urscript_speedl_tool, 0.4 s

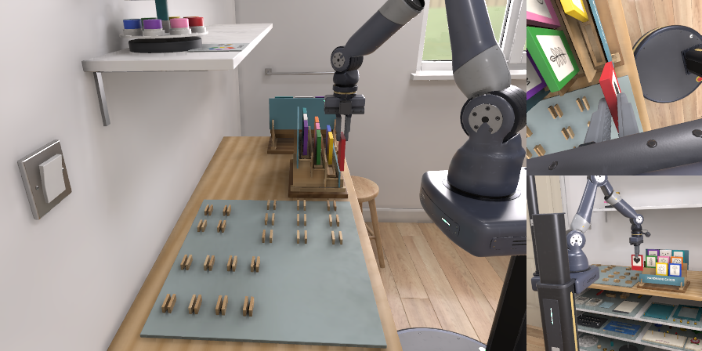R 225 373 1120, 0 100 -1, 100 0 -8, 11. Base. Camera 581, -1 40 91, 100 2 0

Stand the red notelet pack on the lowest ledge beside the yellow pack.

speedl(in_tool([0.150, -0.045, 0.037, 0.01, 0.00, 0.00]), a=5)
rq_move(233)
set_base([0.000, 0.000, 0.000])
